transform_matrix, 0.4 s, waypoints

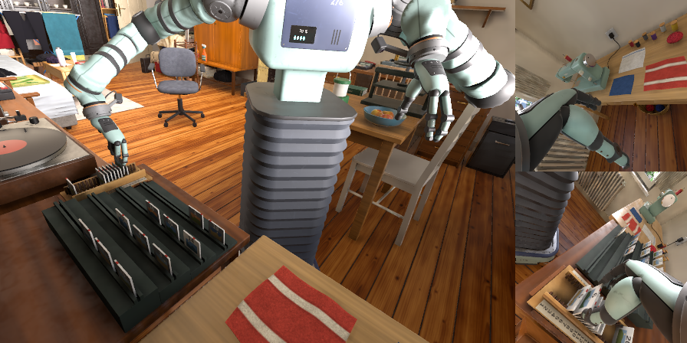R 132 -537 845, -12 -12 -99, 73 67 -17, 31, tips 13 10 104, 13 68 105, 5 38 52. L 388 113 1060, 0 0 -100, -100 0 0, 81, tips 13 10 103, 18 -89 104, 3 -90 105. Base. Camera 807 -256 1217, -84 15 -52, 13 99 7
right matrix: -0.677 0.726 -0.118 0.132 0.736 0.666 -0.125 -0.537 -0.012 -0.172 -0.985 0.845; gripper: 0.031; thumb: 0.013 0.010 0.104; index: 0.013 0.068 0.105; middle: 0.005 0.038 0.052
left matrix: 0.000 -1.000 -0.002 0.388 -1.000 0.000 0.001 0.113 -0.001 0.002 -1.000 1.060; gripper: 0.081; thumb: 0.013 0.010 0.103; index: 0.018 -0.089 0.104; middle: 0.003 -0.090 0.105
base: 0.000 0.000 0.000

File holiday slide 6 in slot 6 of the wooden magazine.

right matrix: -0.677 0.728 -0.106 0.134 0.736 0.668 -0.110 -0.535 -0.009 -0.152 -0.988 0.838; gripper: 0.015; thumb: 0.013 0.018 0.103; index: 0.014 0.059 0.104
left matrix: 0.000 -1.000 -0.001 0.389 -1.000 0.000 0.000 0.113 0.000 0.001 -1.000 1.060
